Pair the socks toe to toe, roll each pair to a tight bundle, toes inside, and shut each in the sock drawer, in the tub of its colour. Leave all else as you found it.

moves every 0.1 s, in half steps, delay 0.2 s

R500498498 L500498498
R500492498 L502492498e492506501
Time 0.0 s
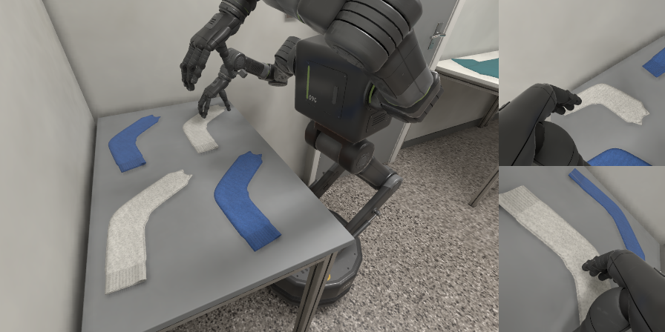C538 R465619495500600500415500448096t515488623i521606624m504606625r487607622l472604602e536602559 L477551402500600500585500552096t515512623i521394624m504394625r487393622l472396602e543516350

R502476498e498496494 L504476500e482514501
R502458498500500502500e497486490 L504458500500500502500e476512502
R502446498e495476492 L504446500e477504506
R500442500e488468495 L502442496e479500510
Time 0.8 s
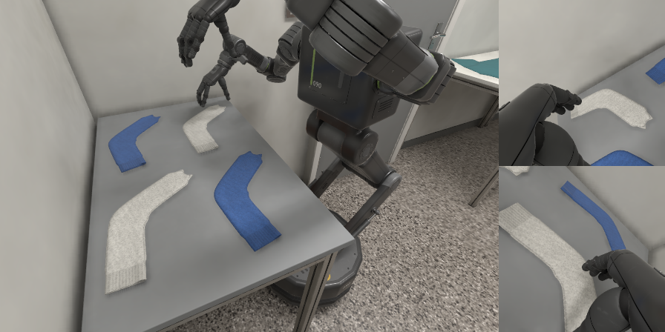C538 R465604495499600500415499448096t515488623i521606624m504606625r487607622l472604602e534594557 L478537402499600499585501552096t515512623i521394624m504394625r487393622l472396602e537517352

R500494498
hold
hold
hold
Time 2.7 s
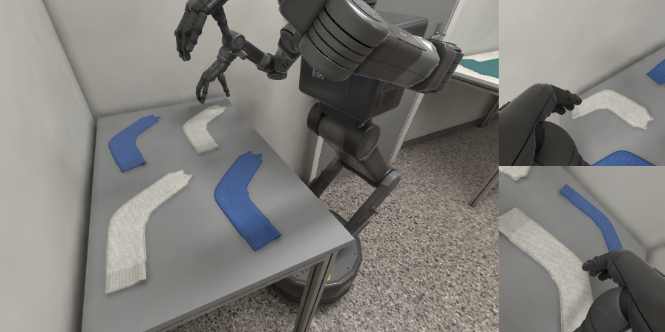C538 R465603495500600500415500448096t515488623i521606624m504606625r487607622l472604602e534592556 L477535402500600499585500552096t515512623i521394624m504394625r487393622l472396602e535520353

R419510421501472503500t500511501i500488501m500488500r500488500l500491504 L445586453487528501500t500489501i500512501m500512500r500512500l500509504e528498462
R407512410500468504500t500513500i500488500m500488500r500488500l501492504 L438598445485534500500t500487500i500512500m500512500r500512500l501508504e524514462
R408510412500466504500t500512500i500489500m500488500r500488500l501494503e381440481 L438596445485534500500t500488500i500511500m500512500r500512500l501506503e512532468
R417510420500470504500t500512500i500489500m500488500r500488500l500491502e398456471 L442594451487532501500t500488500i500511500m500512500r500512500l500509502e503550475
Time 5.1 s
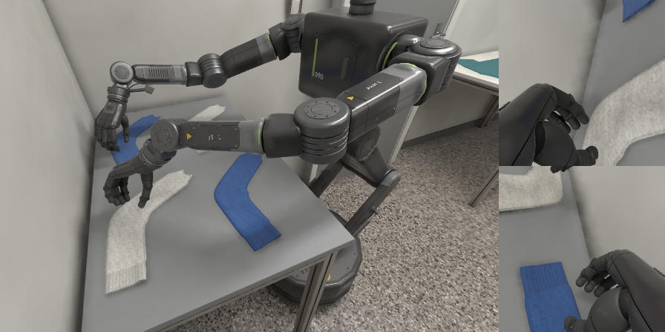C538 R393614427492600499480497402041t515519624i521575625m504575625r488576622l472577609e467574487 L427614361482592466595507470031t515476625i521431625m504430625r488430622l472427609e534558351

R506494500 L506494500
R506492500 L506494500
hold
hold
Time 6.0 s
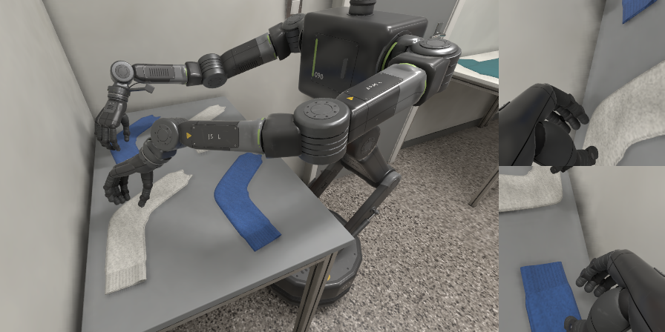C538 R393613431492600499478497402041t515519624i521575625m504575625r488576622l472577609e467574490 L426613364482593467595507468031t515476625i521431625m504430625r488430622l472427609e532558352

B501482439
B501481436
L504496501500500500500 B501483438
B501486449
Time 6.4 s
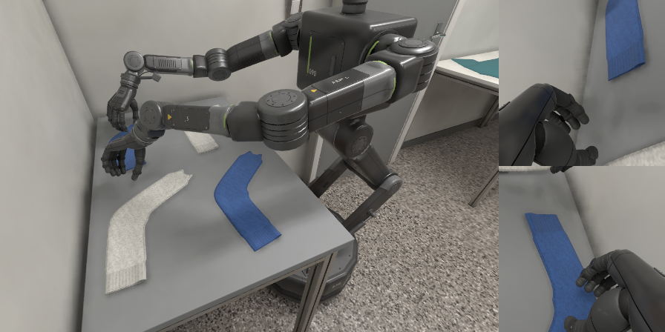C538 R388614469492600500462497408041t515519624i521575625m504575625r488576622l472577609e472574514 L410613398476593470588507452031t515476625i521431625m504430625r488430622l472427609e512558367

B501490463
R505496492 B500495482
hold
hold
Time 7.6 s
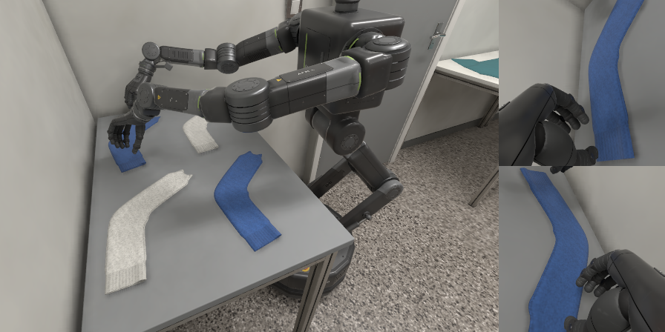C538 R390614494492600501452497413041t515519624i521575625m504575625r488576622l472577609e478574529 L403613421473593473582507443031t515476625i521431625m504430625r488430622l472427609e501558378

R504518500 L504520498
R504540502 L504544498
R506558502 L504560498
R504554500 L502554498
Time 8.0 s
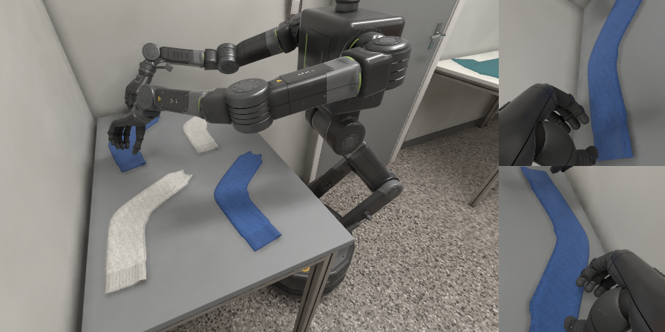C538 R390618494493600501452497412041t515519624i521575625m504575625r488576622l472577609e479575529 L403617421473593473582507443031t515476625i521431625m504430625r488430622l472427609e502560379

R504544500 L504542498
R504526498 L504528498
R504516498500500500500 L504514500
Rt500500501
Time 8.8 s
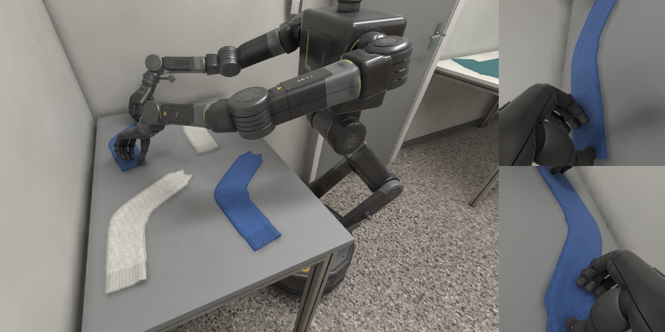C538 R390625494492600501452497413042t514518624i521575625m504575625r488576622l472577609e479577526 L404626421473592473582507443030t512476624i521431625m504430625r488430622l472427609e502565383

R504506502498500500500 L500506496
R502504502t501505500i500495500m500495500r500495500l500496500 L500504496t503496500i500504500m500505500r500505500l500505500
R502504500 L502504496t502495500i500505500
Ri500495500m500495500r500495500l500496500 Li500506500m500505500r500505500l500505500
Rt501504500i500495500m500495500r500495500l500495500 Lt501496500i500505500m500505500r500505500l500505500
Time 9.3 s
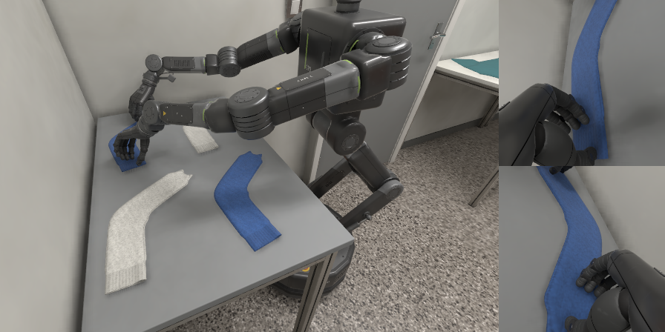C538 R390625495492600501451497413038t514520624i521573626m504573625r488573622l472575609e479577527 L403625421473592473582507443027t513475624i521432625m504433625r488432622l472430609e502565382

Rt501504500i500495500m500495500r500495500l500495500 Lt501496500i500506500m500505500r500505500l500505500
Rt501504500i500494500m500495500r500495500l500495500 Lt501496500i500506500m500505500r500505500l500505500
Rt501505500i500494500m500495500r500495500l500495500 Lt501496500i500506500m500505500r500505500l500505500
Rt501505500i500494500m500495500r500495500l500494500 Lt501496500i500507499m500505500r500505500l500505500
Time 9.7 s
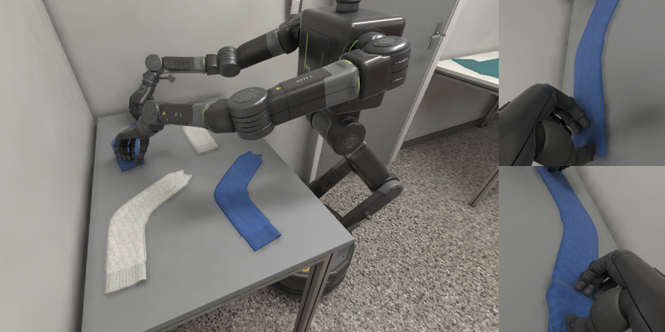C538 R390625495492600501451497413029t514523624i521567626m504567625r488567622l472569609e479577527 L403625421473592473582508443016t514470624i521438626m504439625r488439622l472436609e502565382

Rt501505500i500494500m500495500r500495500l501494500 Lt501496500i500508499m500505500r500505500l501505500
Rt501505500i500493500m500495500r500494500l501494500 Lt501496500i500507499m500505500r500505500l501505500
Rt501505500i500493500m500495500r500494500l500494500 Lt500496500i500506500m500505500r500506500l500505500
Rt500505500i500493499m500494500r500494500l500494500 Lt500496500i500506499m500505500r500506500l500505500
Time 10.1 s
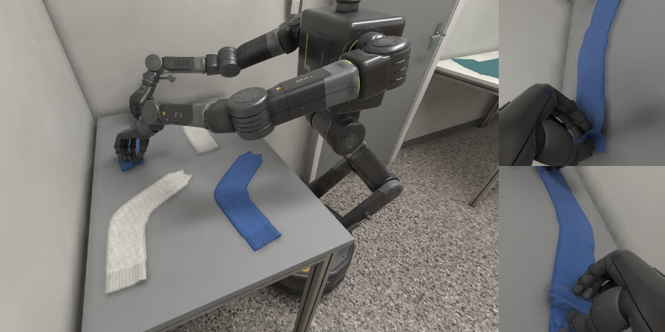C538 R390625494492600500452496413018t515528624i521560626m504561626r488561622l472562609e479577527 L403625421472592474582508443005t515465624i521445626m504445625r488445622l472443609e502565382

Rt500505500i500492499m500494500r500494500l500494500 Lt500495500i500501499m500505500r500506500l500505500
Rt500505500i500493499m500494500r500494500l500494500 Lt500494500m500505500l500505500
Rt500505500i500493499m500494500r500494500l500494500 Lt500493499
Rt500506500m500494499r500495499l500495500 Lm500502499
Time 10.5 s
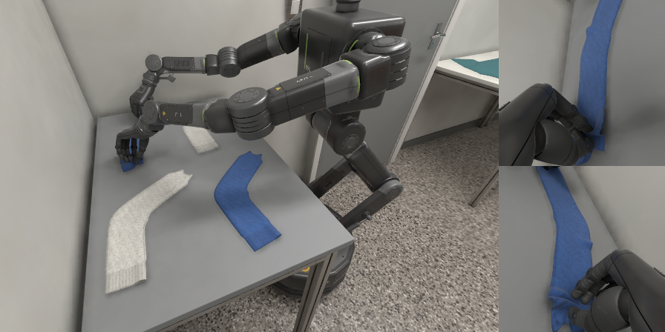C538 R390625494492600500452496413006t515533624i521553626m504555626r488553622l472555610e479577527 L403625421473592474582508443000t515463625i521447626m504450626r487452622l472449609e502565382

Rt500507500m500494499 Lt502479492i500511496m501507496
Rt501511497i499494498m500496498 Lt505464481i499520491m501512493
Rt504529488i498484493m501491496r500499500 Lt508453470i498527486m501515490
Rt507544475i496476487m501486492 Lt507454471
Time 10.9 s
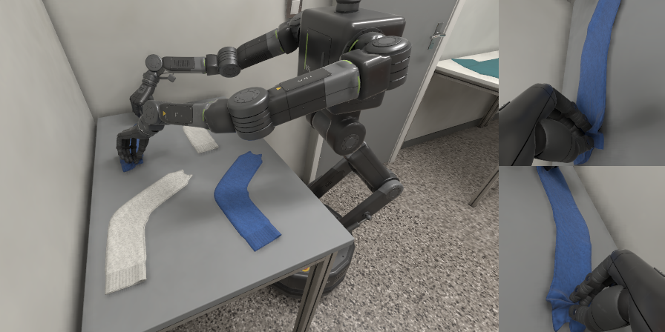C538 R390625494492600500452496413000t514535626i521550625m504550626r487548621l472549610e479577527 L403625421473592474582508443000t515461625i521446626m504450627r488453622l472451609e502565382

R504490500t508548471i497473485m502485492 L504492498
R506466498 L506466500m500514492
R510434497m501485491 L508436503e495462482
R514410495 L510410505
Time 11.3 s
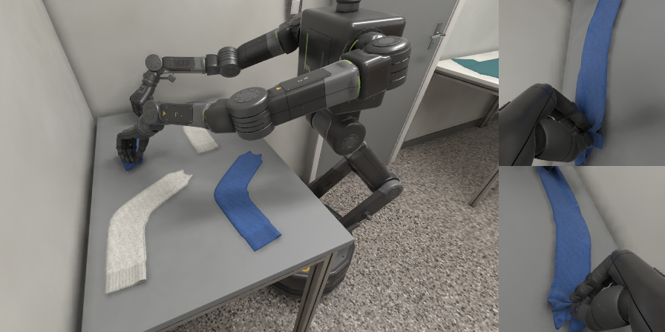C538 R390624494492600500452496413000t513539624i521548625m504549626r487547621l472549610e479577528 L403625421473593473582507443000t516459624i521445626m505453624r488453622l472452609e502564381

R516400497t509545472 L514400505i497529486
R514404495 L514402507
R510410497 L510406505
R510422495 L508420507t506463474i496531484m501507496
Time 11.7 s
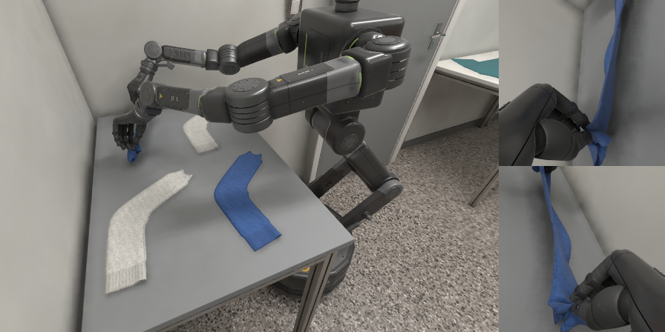C538 R392608494492600500452496413000t513540624i521549625m503549626r487547621l472549610e479574532 L405608422473592473582507443000t516454623i522443627m505457623r488453622l472452609e502554376

R508440497 L506440504t506464475
R506468498 L506470502
Li496532484
hold
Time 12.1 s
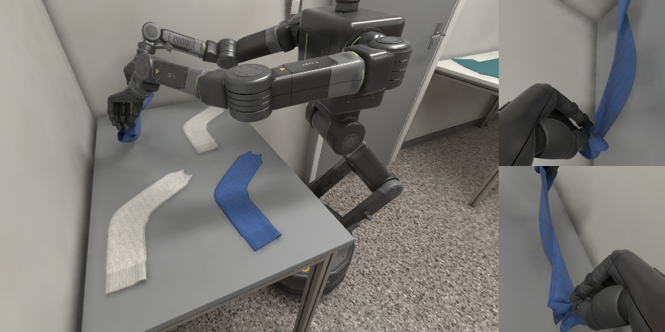C538 R394594493492600500452496413000t513540624i521549625m503549626r487547621l472549610e478570533 L406594423473592473582507443000t515451622i522443627m505463620r488453622l472452609e501548375

hold
hold
hold
hold
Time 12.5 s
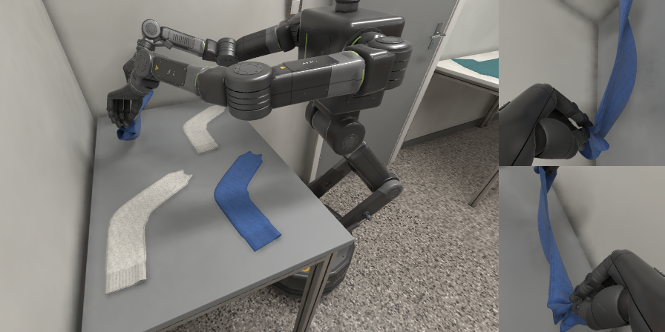C538 R394594493492600500452496413000t513540624i521549625m503549626r487547621l472549610e478570533 L406594424473593473582507443000t515451622i522443627m505463620r488453622l472452609e501548375

L502498496
hold
hold
hold
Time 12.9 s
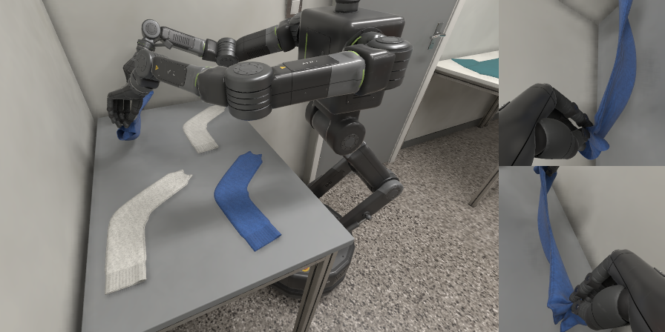C538 R394594493492600500452496413000t513540624i521549625m503549626r487547621l472549610e478570533 L406594423473593473582507443000t515451622i522443627m505463620r488453622l472452609e501548375

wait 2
B498505504
B494515510
L506498494 B489526517
B485536523
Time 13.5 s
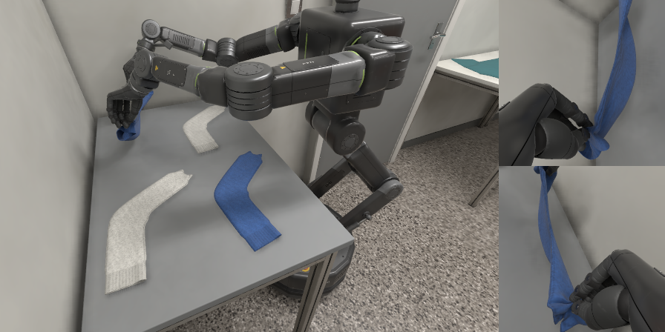C538 R394595492492600500452496412000t513540624i521549625m503549626r487547621l472549610e479570530 L407594422474593473582507443000t515451622i522443627m505463620r488453622l472452609e504548372

B481544529
B478551534
B476556537
B474560540
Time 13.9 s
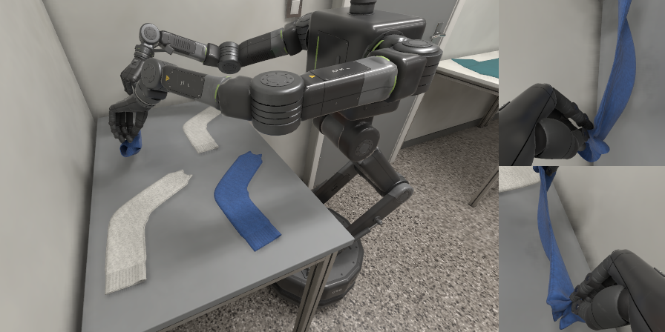C538 R403594463492600500459497409000t513540624i521549625m503549626r487547621l472549610e485570507 L421594394476593471586507450000t515451622i522443627m505463620r488453622l472452609e524548350

B473560540
B473560540
B474559540
B476554537
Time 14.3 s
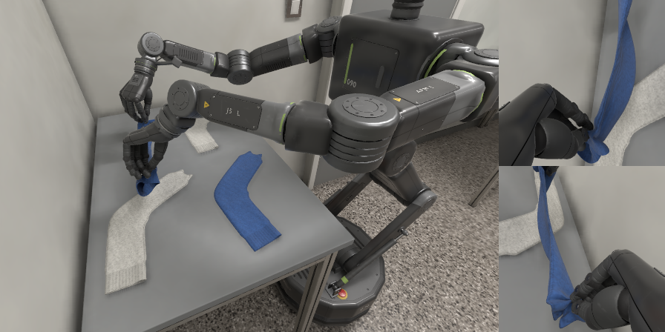C538 R421594422492600499470497405000t513540624i521549625m503549626r487547621l472549610e498570474 L447594356479593469592507460000t515450622i522443627m505463620r488453622l472452609e555549324

B479549533
B482542528
L499498504 B486534522
B490523516
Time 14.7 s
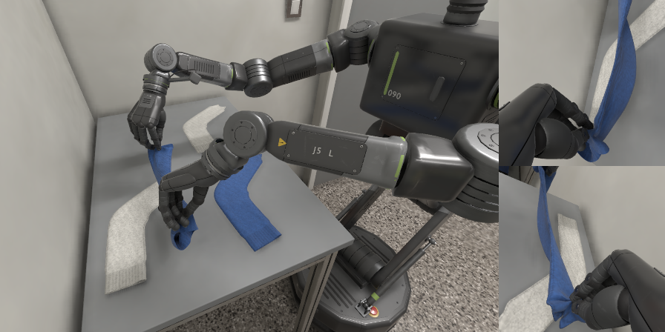C538 R442594387492600498480497402000t513540624i521549625m503549626r487547621l472549610e511570448 L475594324482593467595507470000t515450622i522443627m505463620r488453622l472452609e582549305

B495513508
L497498507498500499500
hold
L499498502
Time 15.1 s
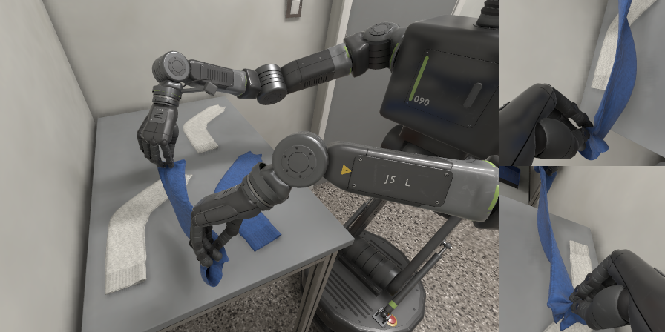C538 R451594374492600498484497401000t513540624i521549625m503549626r487547621l472549610e516570440 L486594312484593466596508474000t515450622i522443627m505463620r488453622l472452609e591549300

hold
hold
hold
hold
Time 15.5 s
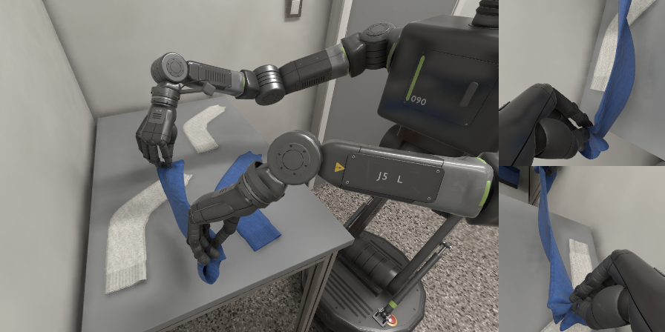C538 R449594375493600497484496401000t513540624i521549625m503549626r487547621l472549610e515570441 L484594313484592465596507474000t515450622i522443627m505463620r488453622l472452609e591548300

hold
hold
hold
hold
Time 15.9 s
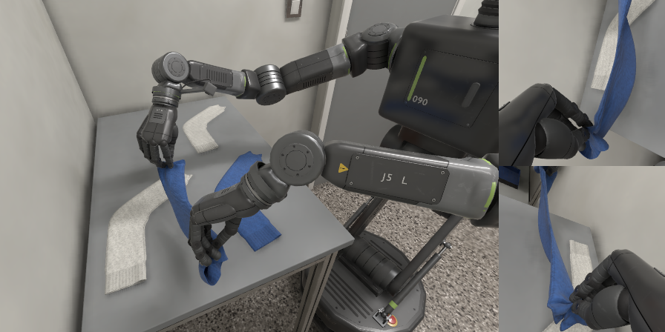C538 R450594375493600498484496401000t513540624i521549625m503549626r487547621l472549610e515570440 L485594313484592465596507474000t515450622i522443627m505463620r488453622l472452609e591548300

R507496505 L505496504
R521496531500508500500 L506496527500508500500
R538494563500516500500 L506494555500516500500
R553492589500522500500 L507492578500522500500
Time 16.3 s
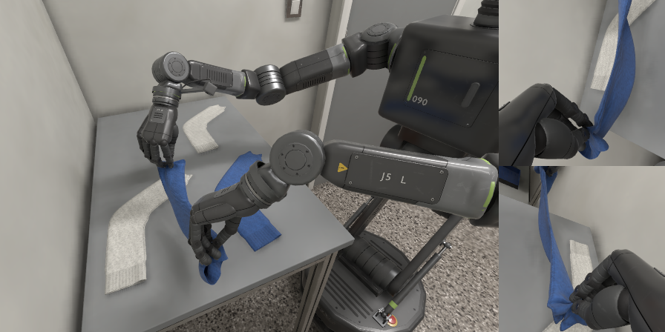C538 R451594376493600498483497402000t513540624i521549625m503549626r487547621l472549610e516571443 L485594314484592466596507472000t515450622i522443627m505463620r488453622l472452609e591548300

R561492599500522500500 L506490586500522500500
R564494603500524500500 L508492586500524500500
R563494600500524500500 L509494585500524500500
R561492599499524497500 L509496583502524501500e484498521
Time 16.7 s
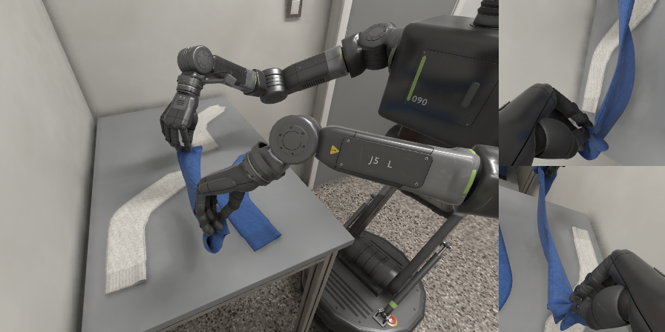C538 R461593395491600499468496405000t513540624i521549625m503549626r487547621l472549610e523579466 L485593331479592468591507458000t515450622i522443627m505463620r488453622l472452609e589549303

R561492599499524497500 L506496579502524501500
R556498595501522498500 L507502569502520501500
R552504584501520498500 L508510556500516500500
R537520554501514498500 L510522531500510500500
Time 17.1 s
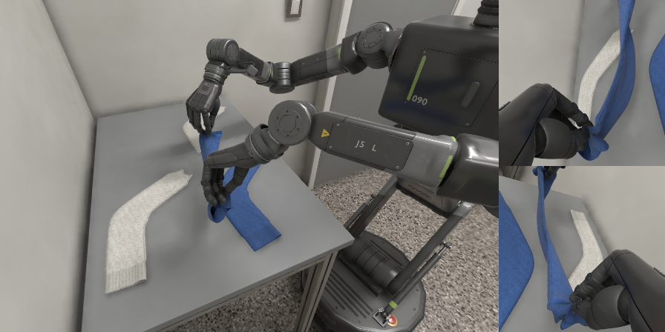C538 R473593415491600500453496412000t513540624i521549625m503549626r487547621l472549610e534578488 L486592347474593473583507444000t515450621i522443627m505463620r488453622l472452609e586549307

R523536523 L509530510
R512544503 L507538499
R512542499 L510540498
R529544500 L530544500
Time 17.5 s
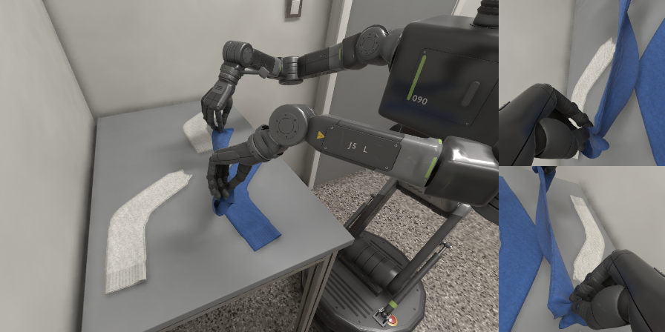C538 R478599422492600500447496415000t513540624i521549625m503549626r487547621l472549610e542578497 L487598351473593474580507441000t515450621i522443627m505463620r488453622l472452609e586553308

R552550501 L554550502
R575554503e559534526 L575554503e536530457
R585556500 L585556500e541532457
R581556501 L581554501e540534463
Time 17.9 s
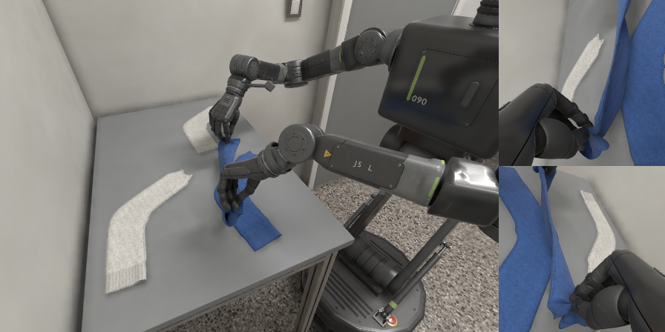C538 R487609422492600501447496415000t513540624i521549625m503549626r487547621l472549610e549583501 L496609351473592474580507441000t515450621i522443627m505463620r488453622l472452609e591558302

R567550501 L568550499e536536472
R545544502 L546546501e524530486
R522534499 L522536499
R504526500 L504526500
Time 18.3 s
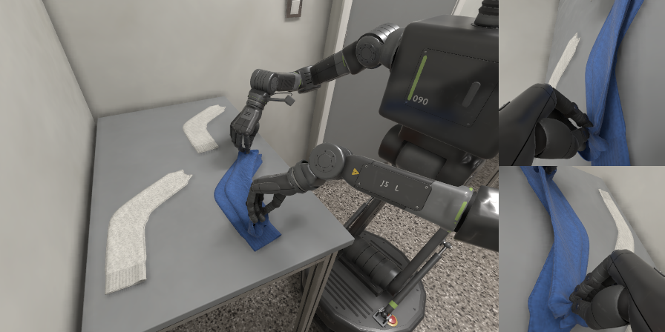C538 R500619423492600500447496415000t513540624i521549625m503549626r487547621l472549610e561589504 L509619351472592474580507441000t515450621i522443627m505463620r488453622l472452609e598565296

R498522499t508543473m502485491 L496522498t507466477m500502499l500499500
R499514502t506530484i498485492m501494495r499507501l499506501 L499514497t505477486i497522490m499495501r499495500l499495501
R503508503t503503497i499506499m500511498r500514501l498515501 L504506495t502503498i498504496m498479506r500489500l498484501
R504504506t502482501i500522500m500521499r499523501l500522500 L508502492t500522503i498488500m498472506r499478502l499483501
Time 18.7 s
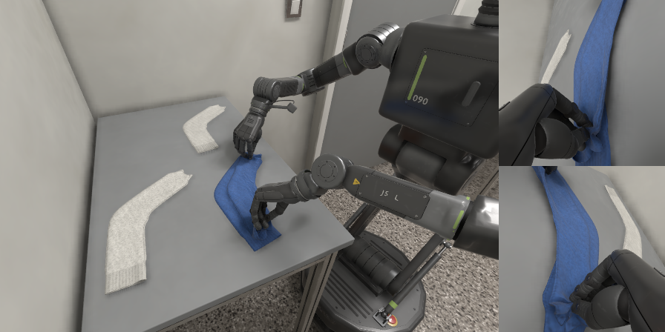C538 R500624423492600500447496415000t513540624i521549625m504549626r487548622l472550610e563590503 L510624352473593474580507441000t515450621i523443627m505462620r487452622l472450610e599568297

R506502507t502477501i500521500m501517499r500516500l501520499 L510502493t500527503i498488498m499473506r500484500l501484499
R506498507t502475501i500521499m501516500r501509499 L510500493t499529504i498491498m499482504r501491499l502494499
R508498508t501483500i500514499m500507501r501506499l501506499 L510498493t499511501i499497499m501494500r501497499l502496499
R508498508t501489500 L510498493t500501500
